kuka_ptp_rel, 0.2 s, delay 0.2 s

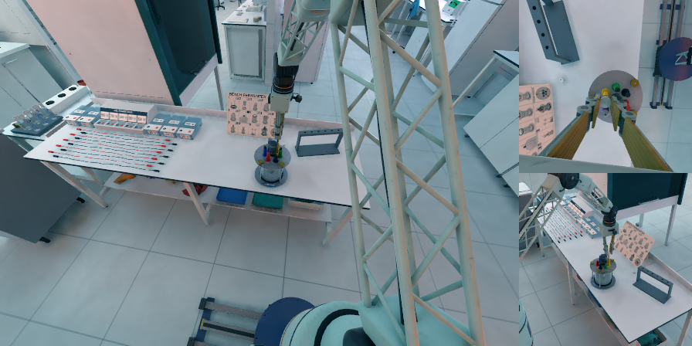R joints -18 47 90 0 42 114, 849 265 306, 1 0 -100, -99 10 -1, 25. Torso joints 321. Base. Camera 55 224 945, 62 11 -78, 18 -98 0

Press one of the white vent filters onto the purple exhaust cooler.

PTP_REL {A1 0.00, A2 0.23, A3 0.08, A4 0.00, A5 -0.31, A6 0.00}
GRIP(9.9)
